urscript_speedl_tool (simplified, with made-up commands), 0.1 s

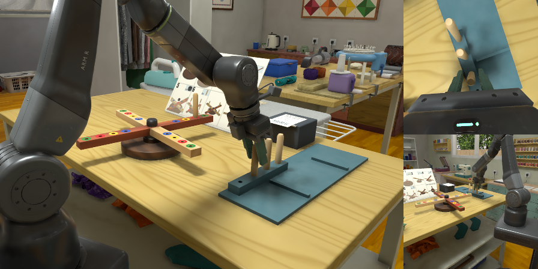R 144 336 793, 29 94 17, 50 0 -86, 36. Base. Camera 1399, 1 33 94, 100 -2 0

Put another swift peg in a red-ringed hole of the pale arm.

speedl(in_tool([0.000, 0.000, 0.000, 0.00, 0.00, 0.00]), a=5)
rq_move(236)
set_base([0.000, 0.000, 0.00])
